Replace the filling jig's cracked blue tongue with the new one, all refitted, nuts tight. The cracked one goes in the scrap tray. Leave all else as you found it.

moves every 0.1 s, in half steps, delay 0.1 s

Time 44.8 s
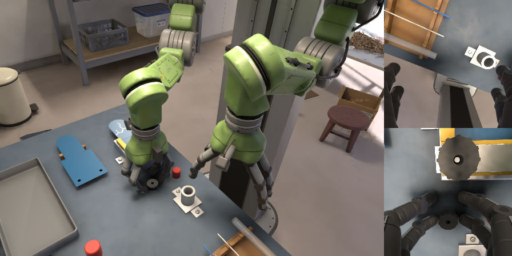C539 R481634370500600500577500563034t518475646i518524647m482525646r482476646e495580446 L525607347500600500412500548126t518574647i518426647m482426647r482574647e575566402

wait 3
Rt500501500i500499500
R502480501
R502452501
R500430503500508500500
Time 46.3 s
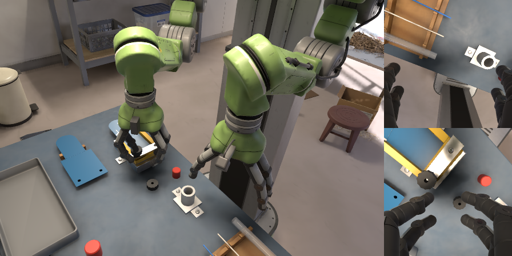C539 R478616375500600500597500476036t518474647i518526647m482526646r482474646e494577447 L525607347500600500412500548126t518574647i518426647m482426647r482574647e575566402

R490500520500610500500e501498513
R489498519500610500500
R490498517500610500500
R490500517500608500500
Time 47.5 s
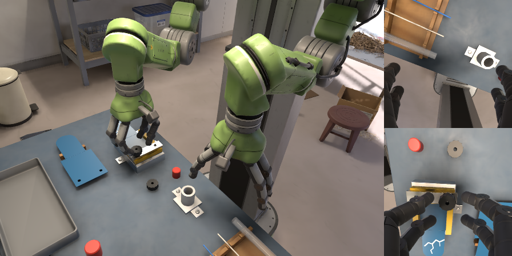C539 R472616385500600500426500433036t518474647i518526647m482526646r482474646e494582453 L525607347500600500412500548126t518574647i518426647m482426647r482574647e575565403

hold
hold
R500502503500504500500t500501500i500499500
R500512503500526500500t500505500i500495500m500496500r500504500e500506503
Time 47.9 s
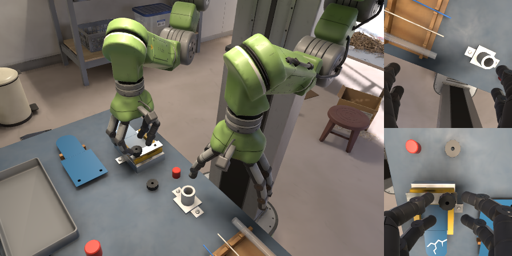C539 R472616385500600500425500434036t518474647i518526647m482526646r482474646e494582453 L525607347500600500412500548126t518574647i518426647m482426647r482574647e575565403

R502522501500548500500t500505500i500495500e502514504 Le500498500
R502526501500558500500t500505500i500495500m500496500r500504500
R502522501497554500500t500505500i500495500m500496500r500504500
R500512503499534502500t500505500i500495500m500496500r500504500
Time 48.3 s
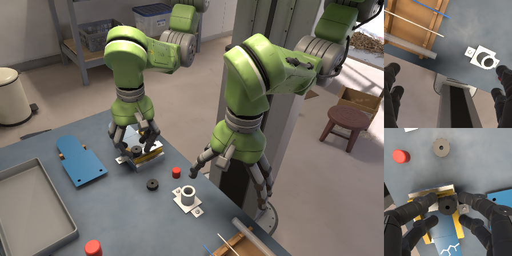C539 R472620385500600500409500458026t518479647i518521647m482523646r482478646e495584453 L525607347500600500412500548126t518574647i518426647m482426647r482574647e575565403

R500504503500512500500t500505500i500495500m500496500r500504500
R502500501500500500500t500505500i500494500m500496500r500504500
R502500501500496500500t500505500i500494500m500496500r500504500
Rt500505500i500494500m500496500r500504500
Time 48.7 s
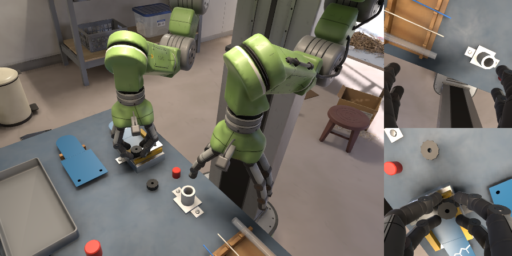C539 R472622385500600500404500472014t518485647i518515647m482518646r482483646e495586453 L525607347500600500412500548126t518574647i518426647m482426647r482574647e575565403

R500498503500498500500t500505500i500494500m500496500r500504500
R500500503500498500500t500505500i500494500m500496501r500504501
R500500503500490500500t500500499i500494499m500496500r500504500
R500498503500450500500t500499499i500499499m500495500r500505500
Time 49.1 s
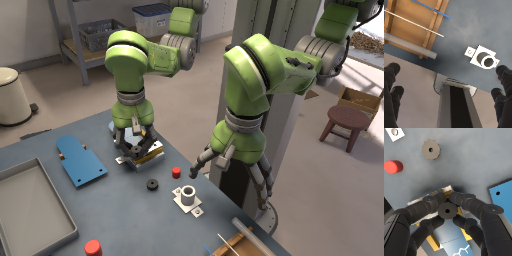C539 R472622385500600500404500470002t518491647i518509647m482514647r482487647e495586453 L525607347500600500412500548126t518574647i518426647m482426647r482574647e575565403

R500498503500408500500m500494500r500506500
R500498503500386500500m500495500r500501500e503480510
R500500503500380500500m500495500
R500500503500380500500t500504499i500492497m500493497r500508497
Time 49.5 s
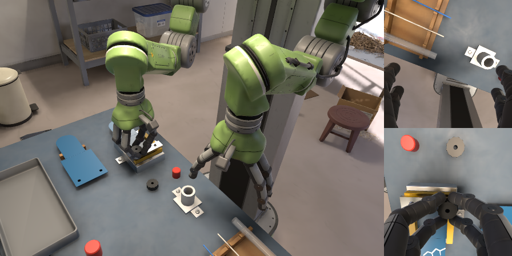C539 R472622385500600500434500424003t518490646i518509647m482508647r482491647e495584454 L525607347500600500412500548126t518574647i518426647m482426647r482574647e575565403

R500500503500380500500t500509496i500484493m500487493r500516493
R500498503500380500500t500512494i500479489m500483489r500521489
R500498503500382500500i500481490m500483490r500519490
R500498503500382500500t500510495i500481490r500519490
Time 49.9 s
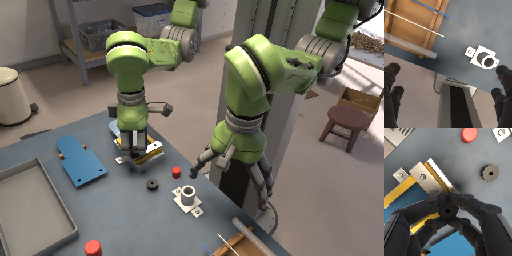C539 R472622385500600500527500404000t519494644i518506646m482505645r482494646e495579455 L525607347500600500412500548126t518574647i518426647m482426647r482574647e575565403

R500496503500380500500
R500496503500380500500
R499496502499380502500t499497502i500500501m500501501r500501501
R499496502499382502500t499500502i500499501m500499501r500502501
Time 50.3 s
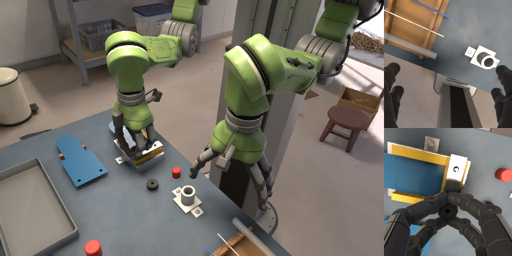C539 R472622385500600500586500449000t519494644i518505646m482505645r482494646e495577456 L525607347500600500412500548126t518574647i518426647m482426647r482574647e575565403

R499498502500382500500i500501501m500499501r500499501
R499500502500380500500t500503501
R499500502500380500500t500503498i500491496m500493496r500509496
R500500503500380500500t500507495i500483491m500486492r500518491
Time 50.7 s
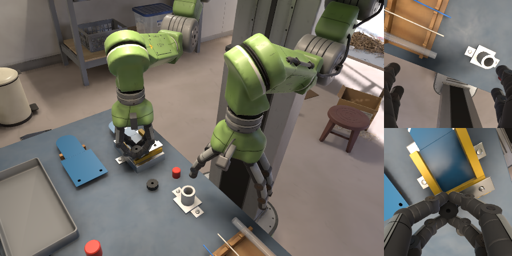C539 R472622385500600500595500532000t519494647i518508648m482506647r482492648e496573457 L525607348500600500412500548126t518574647i518426647m482426647r482574647e575565403

R500500503500380500500t500511493i500477488m500481489r500522488
R500498503499382502500t500511494i500479489
R499498502499382502500
R500498500500380500500
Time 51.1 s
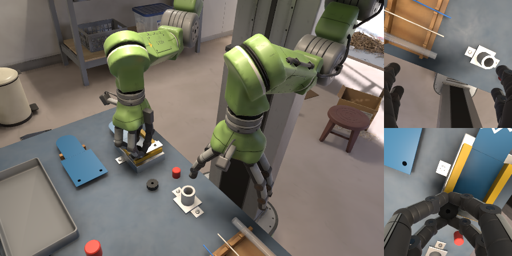C539 R472622385500600500536500593000t519495645i518506646m482505646r482494646e496570457 L525607347500600500412500548126t518574647i518426647m482426647r482574647e575565403

R499498502500380500500
R499498502500380500500e500494503
R500498500500380500500
R500498500500380500500e500500500
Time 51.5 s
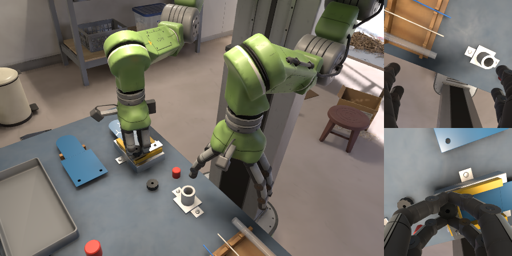C539 R472622385500600500452500588000t519495645i518506646m482505646r482494646e496567458 L525607348500600500412500548126t518574647i518426647m482426647r482574647e575565403

R499496502500380500500
R500496500500382500500e502502501
R500498500500390500500
R502498501500428500500t499508496
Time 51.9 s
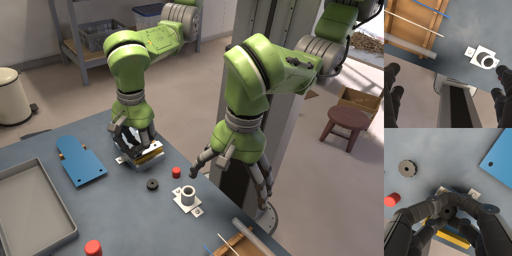C539 R472622385500600500402500520000t519497644i518504646m482504646r482494646e496566457 L525607347500600500412500548126t518574647i518426647m482426647r482574647e575565403

Rr500519490
Rm500485492
hold
Ri500483491r500518490
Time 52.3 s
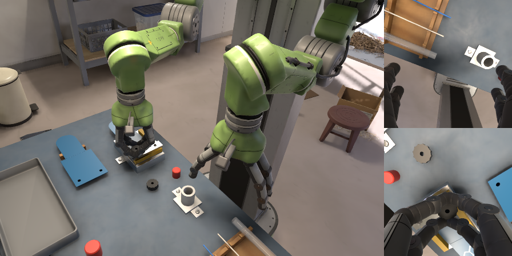C539 R472622385500600500401500488000t519497644i518503645m482502645r482496646e496566458 L525607348500600500412500548126t518574647i518426647m482426647r482574647e575565403

Rt499503498i500490494m500491495r500512494
R502496501500510500500t499494501i500503499m500504500r500499499
R502496501500550500500t499488502i500512501m500513501r500490500
R502496501498594499500t499488503i500513502m500513502r500489501
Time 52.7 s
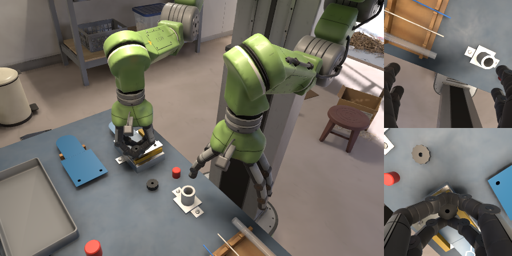C539 R472622385500600500400500496000t519494644i518504645m482505645r482495646e496566457 L525607347500600500412500548126t518574647i518426647m482426647r482574647e575565403

R502498501499616502500t500490502i500513502m500512502r500488501
R502500501500622500500t500497501i500506501m500505501r500490501
R500500503500622500500i500501500m500501500r500497500
R499498502500622500500t500502500m500499500r500501500
